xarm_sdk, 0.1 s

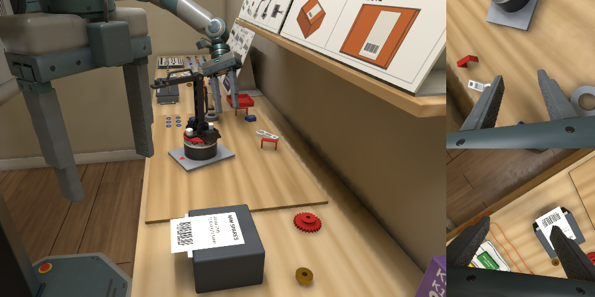R 423 -371 246, 0 0 -100, 59 80 0, 97. L 631 239 83, 7 -57 -82, -77 49 -40, 54. Camera 522 -689 433, 9 88 -47, 99 -10 0
right.set_servo_cartesian([423.1, -370.6, 245.8, 179.9, 0.1, 143.6])
right.set_gripper_position(645)
left.set_servo_cartesian([631.1, 239.4, 82.9, -153.8, -23.8, -133.8])
left.set_gripper_position(361)

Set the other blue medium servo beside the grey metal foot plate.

right.set_servo_cartesian([423.1, -370.6, 246.0, 179.9, 0.1, 143.6])
left.set_servo_cartesian([645.8, 254.8, 76.2, -157.1, -28.9, -122.4])
